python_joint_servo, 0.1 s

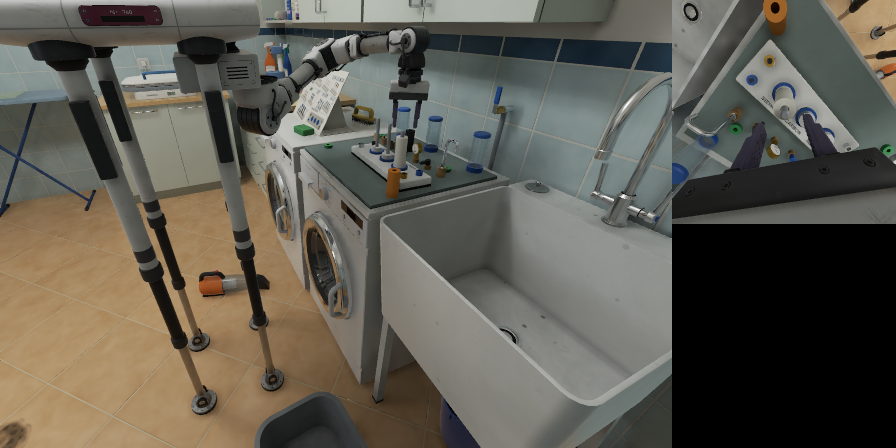R joints -36 112 76 106 -115 -97 47, 654 -168 1037, -1 0 -100, -85 52 1, 52. Torso joints 583. Base. Camera 78 -1023 1307, 31 78 -53, 93 -38 -1
arm.servo_j([-0.624, 1.952, 1.329, 1.849, -2.013, -1.689, 0.818])
arm.gripper.move(0.052)
torso.move(0.583)
base.move(0.000, 0.000, 0.000)

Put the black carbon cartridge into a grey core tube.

arm.servo_j([-0.658, 1.927, 1.341, 1.805, -1.980, -1.706, 0.901])
